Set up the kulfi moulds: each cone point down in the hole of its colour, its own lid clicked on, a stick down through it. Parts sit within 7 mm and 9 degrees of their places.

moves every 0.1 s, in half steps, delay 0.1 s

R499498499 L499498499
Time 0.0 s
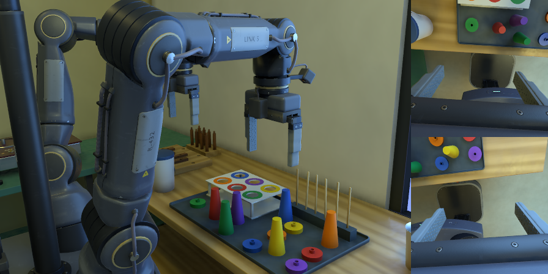C515 R532563450500600500555500417110e480501391 L484564539500600500555500417110e407500524

R499494499 L499494499
R497482500e500484500 L499482499e500484500
R497466500e500466500 L497466500e500466500
R499452499e500456500 L497454500e500456500
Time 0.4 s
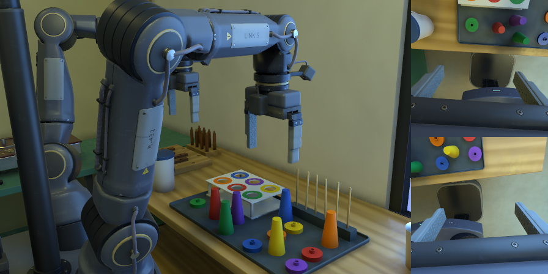C515 R532560450500600500555500417110e480500391 L484562539500600500555500417110e407499524

R499448499e500458500 L499450499e500458500
R499452499e500460500 L499452499e500460500
R497460500e500460500 L499458499e500460500
R497462500e500460500 L497462500e500460500
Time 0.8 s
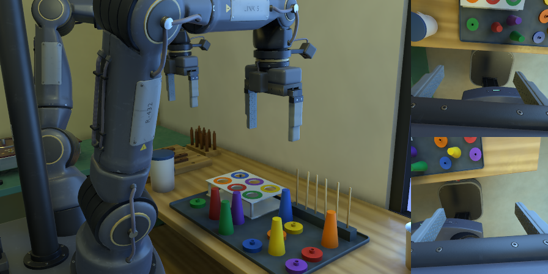C515 R532550450500600500555500417110e480490391 L484551539500600500555500417110e407490524

R497458500e500458500 L497458500e500458500
R499458499e500458500 L499458499e500458500
R499466499e501458499 L499466499e500458500
R499484499e501472499 L499484499e501472501
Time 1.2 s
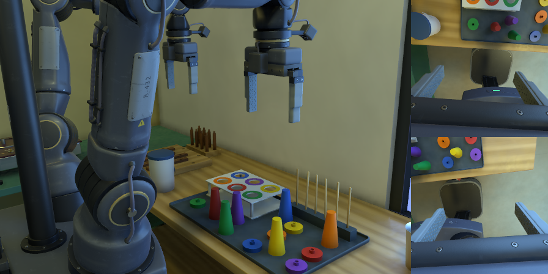C515 R532541450500600500555500417110e480481391 L484542539500600500555500417110e407481524

hold
hold
hold
hold
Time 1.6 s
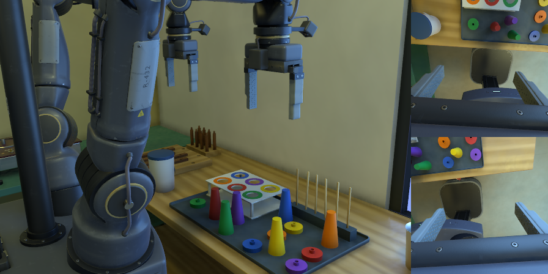C515 R532540450500600500555500417110e480478391 L484542539500600500555500417110e407477525

hold
B502505501
B506518503
B512533505
B516543507
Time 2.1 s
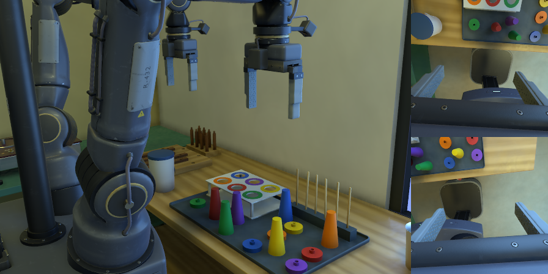C515 R532540452500600501556500417110e480478395 L483541541500600501556501417110e406477528

B517548508
B517547507
B514539506
B510528504
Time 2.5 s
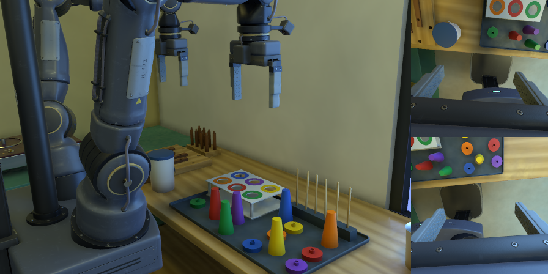C515 R526540477500600500557500418110e476478417 L475542565500600500558500418110e399477548

B505513502
hold
hold
hold
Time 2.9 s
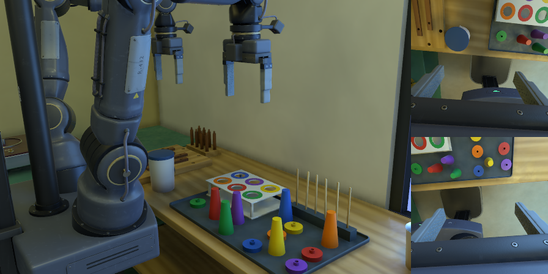C515 R524540485500600500558500419110e474478425 L472541573500600500558500419110e396477555

R496498504 L496500504
hold
hold
hold
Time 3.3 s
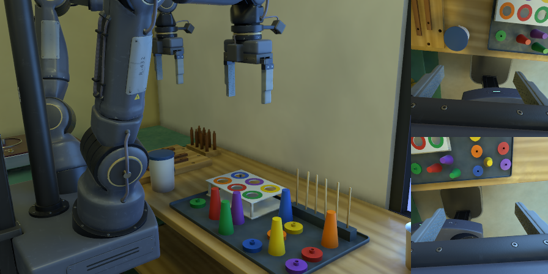C515 R524540485500600500558500419110e474478425 L473542573500600500558500419110e397477555

R493510507500500500497 L501510499497500497497
R490524520 L504524498491500492487
R483546536500500500490 L508546500484500488500
R477566549500500500482 L511564500477500484476
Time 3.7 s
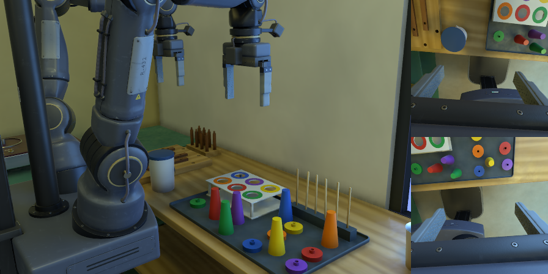C515 R523543487500600500558500419110e475478425 L473544572502600497558496419110e396477556

R474576555 L514574499474500481500
R473580559501500499492 L514576499474500478489
R473580559 L514578499472500477500
R471582561500500500491 L516580501471500479490
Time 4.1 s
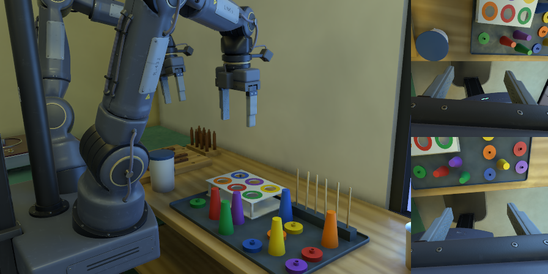C515 R519559499500600500558500419084e483479432 L477560572515596478556473422076e398478559

R474582561 L516576501472500480500
R474580561503500500492 L514568499475498480497
R471580558 L510548498481498485500
R471582558500500500493 L506530497488500492500
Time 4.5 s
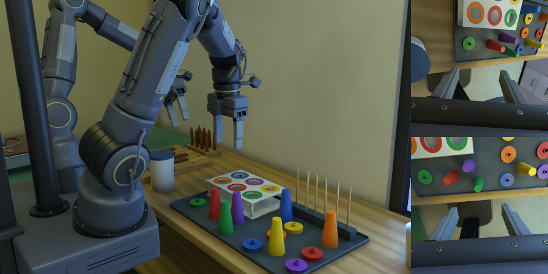C515 R513577512500600500558500419067e494483445 L481577573530586459550449430063e404483567

R474582558 L503514497496500496500
R477578558503500500493
R475582553
R478578545
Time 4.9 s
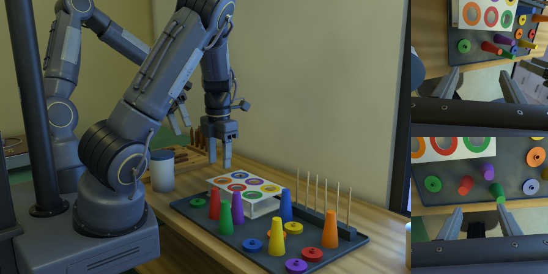C515 R508596526500600500558500419053e502490463 L481581573533583454549444433063e406485571

R487560529
R495540514
R497518503
Re509508502
